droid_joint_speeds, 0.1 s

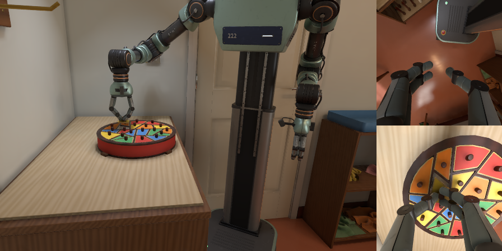R joints -14 57 109 54 -87 -117, 366 -446 111, 0 0 -100, -67 74 0, 0, tips 0 -9 144, 12 8 146, -12 6 145. L joints -45 -2 130 -2 -85 1, 178 231 18, 0 0 -100, -100 -4 0, 25, tips 0 21 145, 12 -20 147, -12 -20 147. Torso joints 849. Base. Camera 1151 215 382, -87 -40 -29, -43 90 3

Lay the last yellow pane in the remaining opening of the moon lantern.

[0.00, -0.14, -0.15, -0.12, 0.05, -0.33, 1.00, 0.000, 0.000, 0.000, 0.000, 0.000, 0.000, 0.000, 0.000, 0.000, 0.00, -0.01, 0.00, 0.00, 0.00, 0.00, 0.81, 0.000, 0.000, 0.000, 0.000, 0.000, 0.000, 0.000, 0.000, 0.000, 0.000, 0.000, 0.000, 0.00]
